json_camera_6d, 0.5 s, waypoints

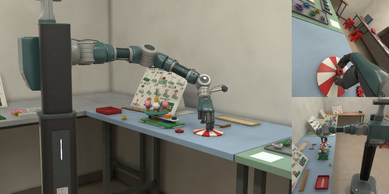R 297 139 1692, 0 99 15, -2 15 -99, 40, tips 15 20 124, 24 76 126, 6 75 125, -10 41 61, -21 39 55. Base. Camera 424, 0 -99 -15
{"arm": {"position": [0.297, 0.139, 1.692], "rotation": [1.000, 0.004, -0.021, -0.021, 0.154, -0.988], "gripper": 0.040, "thumb": [0.015, 0.020, 0.124], "index": [0.024, 0.076, 0.126], "middle": [0.006, 0.075, 0.125], "ring": [-0.010, 0.041, 0.061], "little": [-0.021, 0.039, 0.055]}, "base": [0.000, 0.000, 0.000]}

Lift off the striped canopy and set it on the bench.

{"arm": {"position": [0.296, 0.116, 1.689], "rotation": [1.000, 0.006, -0.029, -0.030, 0.156, -0.987], "gripper": 0.040, "thumb": [0.015, 0.020, 0.124], "index": [0.024, 0.074, 0.126], "middle": [0.007, 0.074, 0.125], "ring": [-0.010, 0.041, 0.064], "little": [-0.022, 0.039, 0.059]}, "base": [0.000, 0.000, 0.000]}
